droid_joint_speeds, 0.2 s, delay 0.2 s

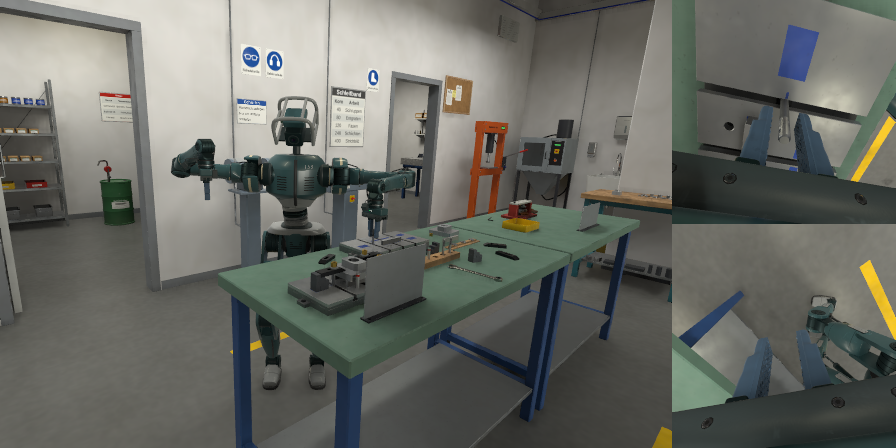R joints 121 84 -94 122 -72 110 118, 318 -362 223, 0 0 -100, -97 -24 0, 26. L joints 94 81 -96 123 -91 88 -11, 357 348 80, 1 0 -100, -79 -61 0, 24. Torso joints 400. Base. Camera 1966 80 502, -97 6 -23, 6 100 3

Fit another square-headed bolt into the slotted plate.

[0.00, 0.00, 0.00, 0.00, 0.00, 0.00, 0.00, 0.76, 0.06, 0.19, 0.15, -0.44, 0.03, 0.23, 0.23, 0.75, 0.000, 0.000, 0.000, 0.00]
